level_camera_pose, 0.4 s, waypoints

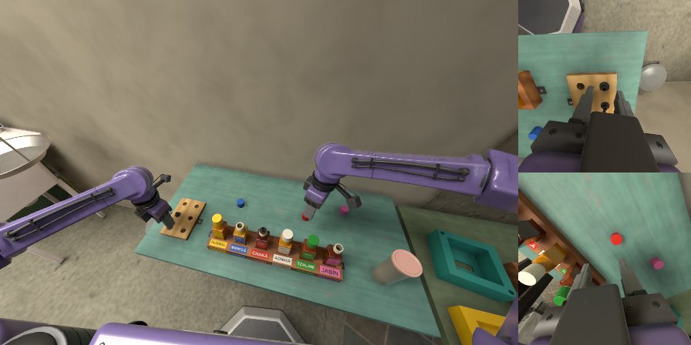R 175 484 305, 0 100 -1, 64 1 77, 51. L -328 552 295, 0 100 0, -90 0 43, 39. Base. Head 5 46. Camera 1360, 0 72 69, 100 0 0
R544621326500600499564501577051 L418638324500600500410500543039 B500500500 E500500

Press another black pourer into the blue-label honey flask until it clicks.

R546635335500600500504500600051 L418639324
